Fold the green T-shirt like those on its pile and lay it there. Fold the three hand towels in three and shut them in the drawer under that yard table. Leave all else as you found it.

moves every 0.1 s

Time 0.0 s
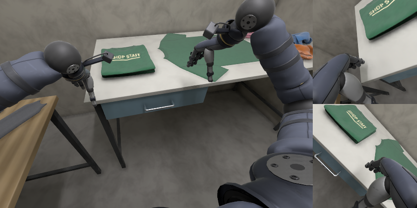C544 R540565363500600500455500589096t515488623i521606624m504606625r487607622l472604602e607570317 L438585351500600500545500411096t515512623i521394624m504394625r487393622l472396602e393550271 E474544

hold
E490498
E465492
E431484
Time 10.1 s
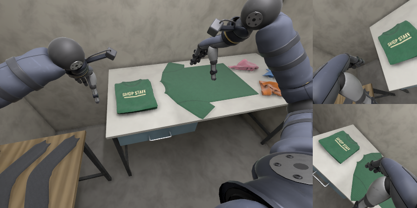C545 R543565362500600500457500590096t515488623i521606624m504606625r487607622l472604602e608570315 L440584353500600500543500410096t515512623i521394624m504394625r487393622l472396602e394550273 E475545

B500500498
B501500493
B502500486
B503500479
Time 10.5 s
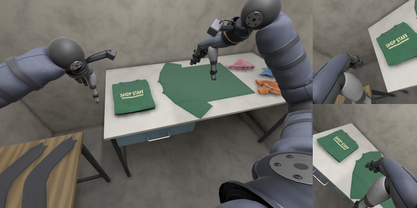C545 R543565362500600500457500590096t515488623i521606624m504606625r487607622l472604602e608570316 L440584353500600500543500410096t515512623i521394624m504394625r487393622l472396602e394550272 E475545

B504500473
L502500501 B505500467
R501500500 B505500461
B506500455
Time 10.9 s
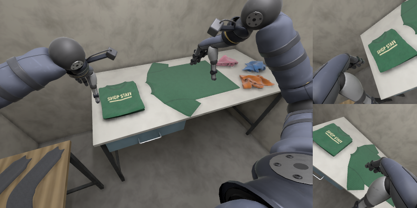C545 R543565362500600500457500590096t515488623i521606624m504606625r487607622l472604602e607570317 L440584353500600500543500410096t515512623i521394624m504394625r487393622l472396602e394550271 E475545

B507500449
R501500500 B508500444
R501500500 B509499439
R501500500 L501500500 B509499435
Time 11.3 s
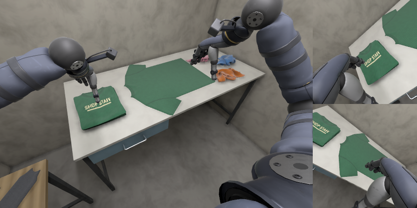C545 R543565362500600500457500590096t515488623i521606624m504606625r487607622l472604602e606570317 L440584353500600500543500410096t515512623i521394624m504394625r487393622l472396602e394550270 E475545

B509499431
B510499428
B511499425
B511499423
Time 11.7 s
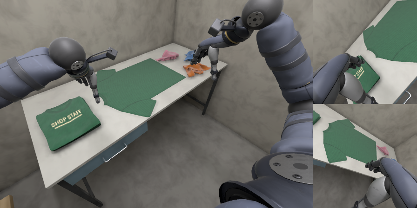C545 R543565362500600500457500590096t515488623i521606624m504606625r487607622l472604602e606570318 L441584353500600500543500410096t515512623i521394624m504394625r487393622l472396602e393550270 E475545

B511499421
R501500499 B511499419
L501499500 B512499418
B512499417
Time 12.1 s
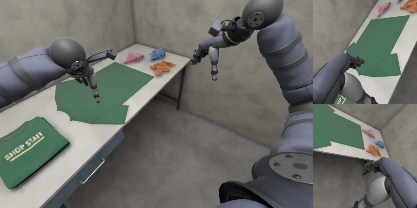C545 R543565362500600500457500590096t515488623i521606624m504606625r487607622l472604602e606570317 L441584353500600500543500410096t515512623i521394624m504394625r487393622l472396602e393550269 E475545

B511499417
B511499418
B511499420
B511499422
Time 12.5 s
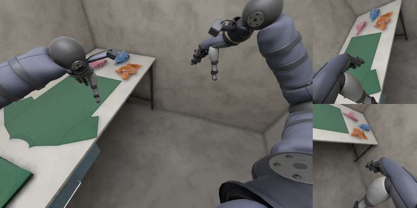C545 R543565362500600500457500590096t515488623i521606624m504606625r487607622l472604602e606570317 L441584353500600500543500410096t515512623i521394624m504394625r487393622l472396602e393550270 E475545

L500500499 B511499424
B511499426
B510499430
B509499434
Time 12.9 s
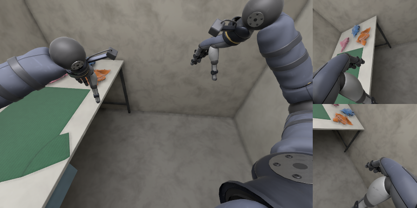C545 R543565362500600500457500590096t515488623i521606624m504606625r487607622l472604602e607570317 L441584353500600500543500410096t515512623i521394624m504394625r487393622l472396602e394550270 E475545

B508499438
R499499499 B508499442
B507499447
L499500500 B507499453
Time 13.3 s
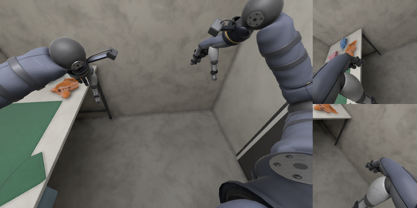C545 R543565362500600500457500590096t515488623i521606624m504606625r487607622l472604602e607570316 L441584353500600500543500410096t515512623i521394624m504394625r487393622l472396602e394550271 E475545

B506499459
R499500500 B505499465
L499500499 B504499471
B503499477
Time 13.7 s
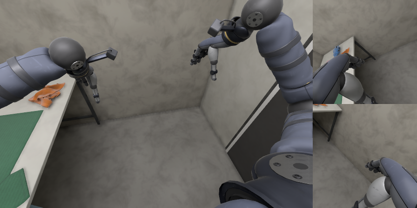C545 R543565362500600500457500590096t515488623i521606624m504606625r487607622l472604602e608570316 L440584353500600500543500410096t515512623i521394624m504394625r487393622l472396602e394550272 E475545

L499500499 B502499483
R499499500 L498500499 B501499489
hold
R499500500 B505499500
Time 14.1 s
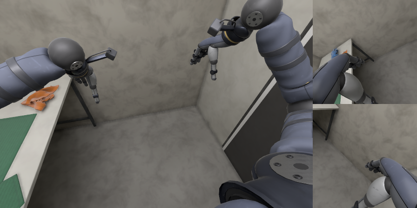C545 R543565362500600500457500590096t515488623i521606624m504606625r487607622l472604602e608570315 L440584353500600500543500410096t515512623i521394624m504394625r487393622l472396602e394550273 E475545

B513499500
B521499502
B529500505
B537500507
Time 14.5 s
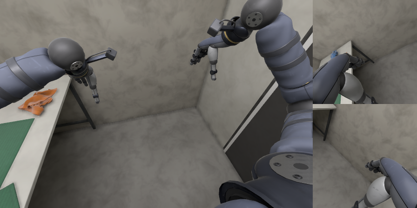C545 R543565362500600500457500590096t515488623i521606624m504606625r487607622l472604602e609570314 L440584353500600500543500410096t515512623i521394624m504394625r487393622l472396602e395550272 E475545

B544500506
B550500506
B555501506
B560501506
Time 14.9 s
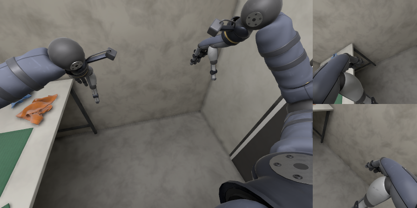C545 R543565362500600500457500590096t515488623i521606624m504606625r487607622l472604602e610570313 L440584353500600500543500410096t515512623i521394624m504394625r487393622l472396602e395550271 E475545

B564501504
B566501503
B568501503
B569501502
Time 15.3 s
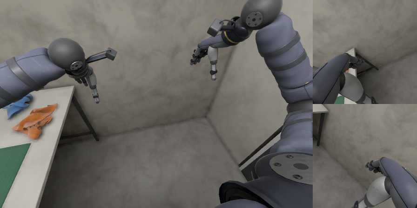C545 R543565362500600500457500590096t515488623i521606624m504606625r487607622l472604602e610570312 L440584353500600500543500410096t515512623i521394624m504394625r487393622l472396602e396550270 E475545

B569501501
B567501500
B564501500
B561501499
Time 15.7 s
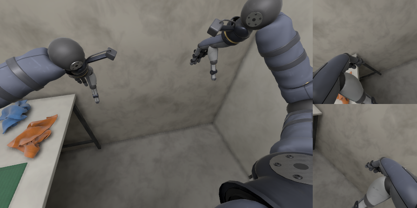C545 R543565362500600500457500590096t515488623i521606624m504606625r487607622l472604602e610570312 L440585353500600500543500410096t515512623i521394624m504394625r487393622l472396602e396550270 E475545

B557501499
B552501498
B546501498
B539500498
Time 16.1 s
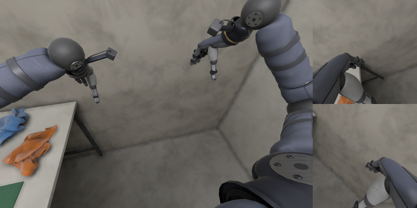C545 R543565362500600500457500590096t515488623i521606624m504606625r487607622l472604602e609570313 L440585353500600500543500410096t515512623i521394624m504394625r487393622l472396602e396550271 E475545

B532500498
B524500499
B516501500
B507500500
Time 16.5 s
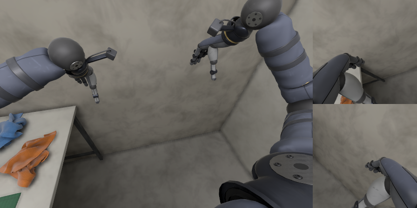C545 R543565362500600500457500590096t515488623i521606624m504606625r487607622l472604602e609570314 L440585353500600500543500410096t515512623i521394624m504394625r487393622l472396602e395550272 E475545

B502500502
B501501508
B503501517
B504501525
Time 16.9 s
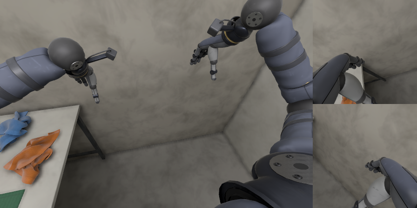C545 R543565362500600500457500590096t515488623i521606624m504606625r487607622l472604602e609570315 L440584353500600500543500410096t515512623i521394624m504394625r487393622l472396602e394550275 E475545

R496501502 B506501531
L497500500 B508501538
B509501544
B510501550
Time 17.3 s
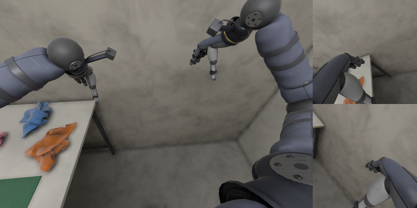C545 R543565362500600500457500590096t515488623i521606624m504606625r487607622l472604602e610570313 L440584353500600500543500410096t515512623i521394624m504394625r487393622l472396602e395550275 E475545

B511501555
L499501500 B512501560
R498500501 B512501565
B513501570
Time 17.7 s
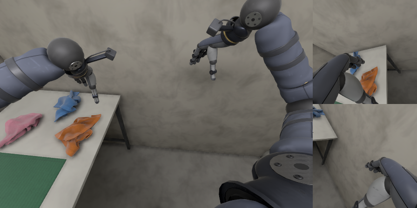C545 R542565362500600500457500590096t515488623i521606624m504606625r487607622l472604602e611570312 L440584352500600500543500410096t515512623i521394624m504394625r487393622l472396602e396550275 E475545

B514502573
B515502576
B515502577
L499500500 B516502578
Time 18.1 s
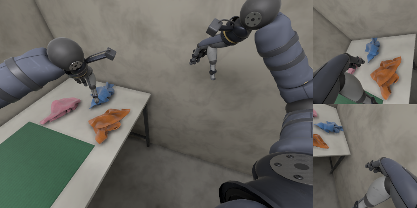C545 R542565362500600500457500590096t515488623i521606624m504606625r487607622l472604602e611570312 L440584352500600500543500410096t515512623i521394624m504394625r487393622l472396602e396550275 E475545

B516502580
R499499499 B515502580
B515502580
B515502579
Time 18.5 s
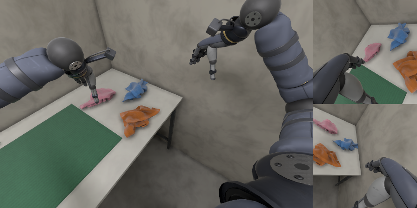C545 R542565362500600500457500590096t515488623i521606624m504606625r487607622l472604602e611570312 L440584353500600500543500410096t515512623i521394624m504394625r487393622l472396602e396550276 E475545

B515502577
B514502574
B514502570
B513502567
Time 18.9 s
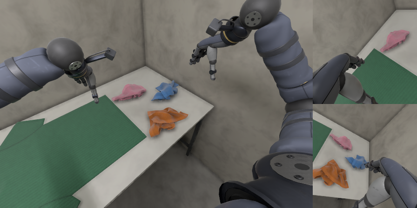C545 R542565362500600500457500590096t515488623i521606624m504606625r487607622l472604602e610570312 L440584353500600500543500410096t515512623i521394624m504394625r487393622l472396602e396550275 E475545

B512502563
R501500499 B510502558
B509502552
B508502547
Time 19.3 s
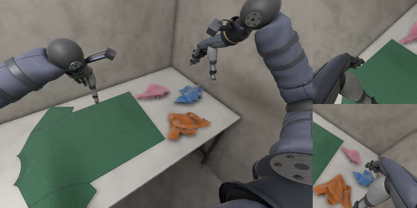C545 R542565362500600500457500590096t515488623i521606624m504606625r487607622l472604602e610570313 L440584353500600500543500410096t515512623i521394624m504394625r487393622l472396602e395550274 E475545

B508502541
L501500500 B506502534
R501500500 B505502527
L502499500 B503502521
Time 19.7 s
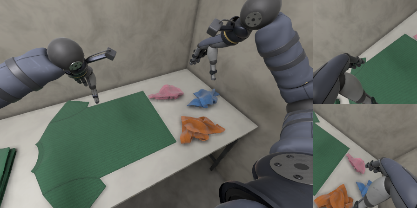C545 R543565362500600500457500590096t515488623i521606624m504606625r487607622l472604602e609570314 L440585353500600500543500410096t515512623i521394624m504394625r487393622l472396602e395550274 E475545

B502501513
R502499499 L502499500 B500501507
hold
hold
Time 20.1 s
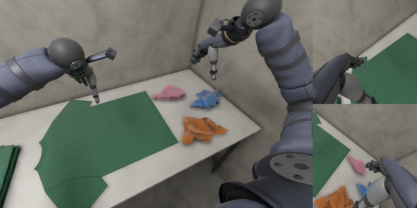C545 R543565362500600500457500590096t515488623i521606624m504606625r487607622l472604602e608570315 L440584353500600500543500410096t515512623i521394624m504394625r487393622l472396602e394550273 E475545

hold
hold
hold
hold
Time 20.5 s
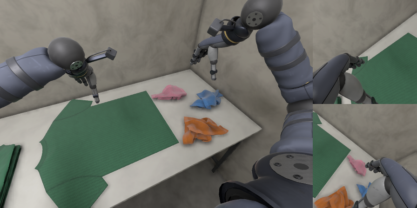C545 R543565362500600500457500590096t515488623i521606624m504606625r487607622l472604602e608570315 L440584353500600500543500410096t515512623i521394624m504394625r487393622l472396602e394550273 E475545

hold
B500500500 E502501
E519511
E547528
E575545
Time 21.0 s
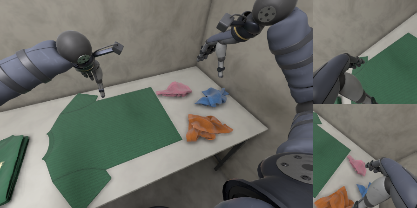C547 R553564359500600500463500593096t515488623i521606624m504606625r487607622l472604602e614569308 L449583358500600500536500407096t515512623i521394624m504394625r487393622l472396602e398549282 E479548

E587552
E577546
E549530
hold
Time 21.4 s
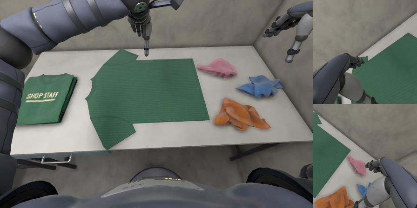C559 R592561338500600500496500600096t515488623i521606624m504606625r487607622l472604602e633565269 L494580370500600500504500400096t515512623i521394624m504394625r487393622l472396602e420546316 E498559

hold
hold
hold
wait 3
L502501499499500499500
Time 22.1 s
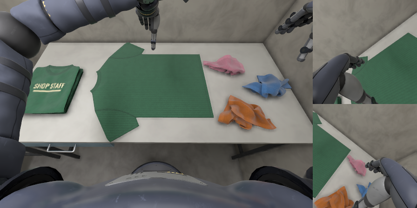C560 R595560336500600500499500600096t515488623i521606624m504606625r487607622l472604602e634565266 L498580371500600500501500400096t515512623i521394624m504394625r487393622l472396602e422545318 E500560

L506503497498500496500
L511506494496500491500
L515509490494500487500e495509498
L520510486491499483500e493509498
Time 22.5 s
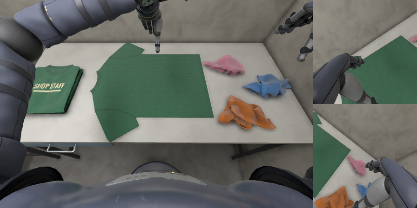C560 R595560336500600500499500600096t515488623i521606624m504606625r487607622l472604602e634565266 L503582368512599494500494400096t515512623i521394624m504394625r487393622l472396602e422548318 E500560

L525508482488498478500e494513498
L530506478485497474500e495517498
L532503475482495471500e494519497
L533497473479494468500e491522495
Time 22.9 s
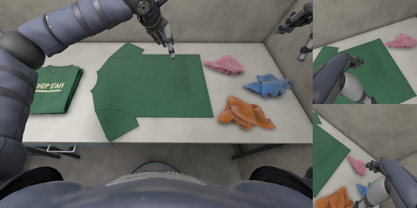C560 R595560336500600500499500600096t515488623i521606624m504606625r487607622l472604602e634565266 L517584358549584475499472404096t515512623i521394624m504394625r487393622l472396602e419555317 E500560

L532489472475492465500e491524494
L529481473470490463500e490527492
L524472477465488461500e489529490
L517464483461487460500e488529488
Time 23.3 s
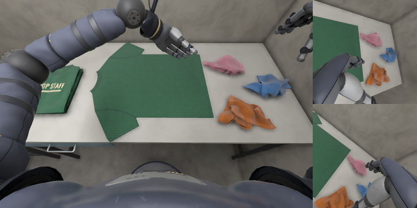C560 R595560336500600500499500600096t515488623i521606624m504606625r487607622l472604602e634565266 L532574346587529460486437424096t515512623i521394624m504394625r487393622l472396602e415567314 E500560

L507459491456486459500e488530486
L495457501452485459500e487530484
L484460509450485459500e486530482
L473466517448486460500e485529479
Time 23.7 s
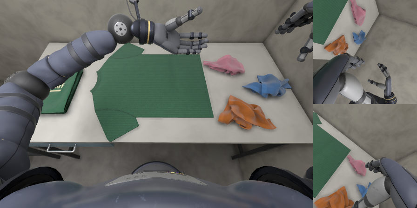C560 R595560336500600500499500600096t515488623i521606624m504606625r487607622l472604602e634565266 L531553346587451490450418471096t515512623i521394624m504394625r487393622l472396602e409579307 E500560

L463476524446487460500e485528477
L455488529445488460500
L449501531444489460500
L445515532444489460500
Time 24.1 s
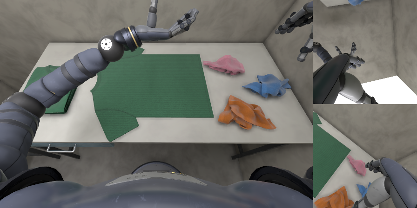C560 R595560336500600500499500600096t515488623i521606624m504606625r487607622l472604602e634565266 L510546361542430558410458515096t515512623i521394624m504394625r487393622l472396602e402590297 E500560

L444529529445488460500
L444542523447487460500e488521471
L446552515449486461500e488518470
L450559505452485462500e488514471
